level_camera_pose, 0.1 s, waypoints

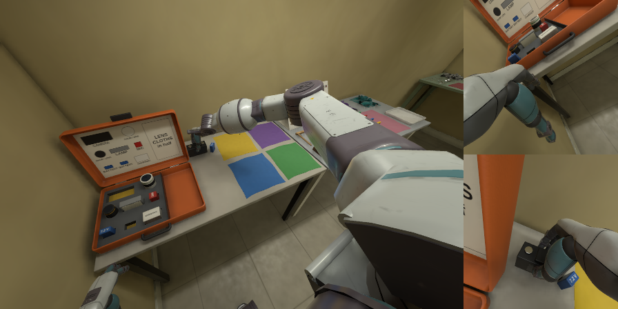R -224 652 729, -20 98 -9, -41 0 91, 44, tips 21 24 153, 30 89 155, 6 89 155. L -380 720 40, 0 100 0, 43 0 -90, 119, tips 21 14 152, 30 -130 154, 6 -130 154. Base. Head -32 45. Camera 1523, 0 71 71, 100 0 0
R444663432480598491459500591044t500500500i500500500m500500500 L405680260500600500543500410119t500500500i500500500m500500500 B500500500 E500500

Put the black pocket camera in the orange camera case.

R445658432479597491459499591029t502527494i500482496m500491497 E501499
